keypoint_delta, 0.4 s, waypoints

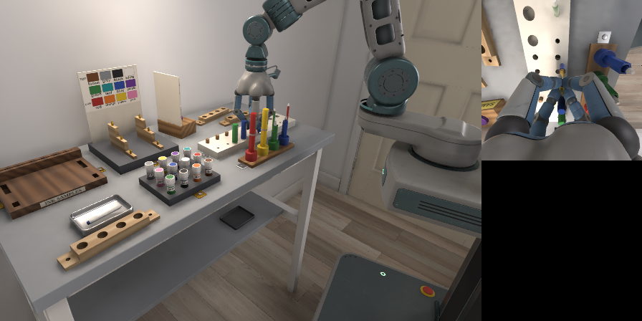R 48 348 863, 0 100 0, 4 0 -100, 6, tips 0 -12 156, 12 0 156, 0 13 157, -13 0 157. Base. Camera 408, 2 48 88, 100 -4 0

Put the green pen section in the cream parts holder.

R500503500500501494500501506t500508496i483501489m501481489r516501491 B500500500
